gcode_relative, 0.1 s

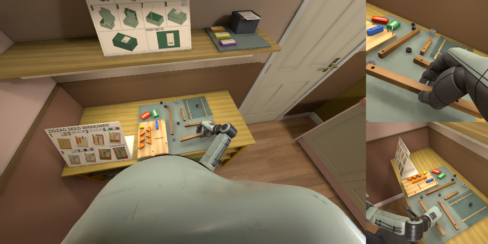R 448 -286 78, 3 34 -94, 100 -8 0, 12, tips 19 38 148, 31 69 150, 7 70 149, -13 50 69. Base. Head -20 57. Camera 96 -24 876, 52 -19 -84, -34 -94 0

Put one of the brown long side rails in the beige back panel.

G91 G1 X1.9 Y4.7 Z6.1 A0.0 B0.0 C-1.5 S0.1
M100 (ring) 0.0 2.0 -0.6
